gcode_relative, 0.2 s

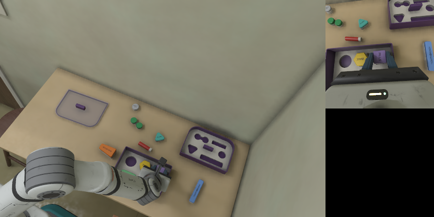R 506 -355 51, 63 6 -78, 9 -100 0, 36. Base. Camera 138 -457 1140, 49 18 -85, 47 -88 9

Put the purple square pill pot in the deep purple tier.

G91 G1 X0.0 Y0.0 Z-6.7 A0.0 B0.0 C0.0 S26.2
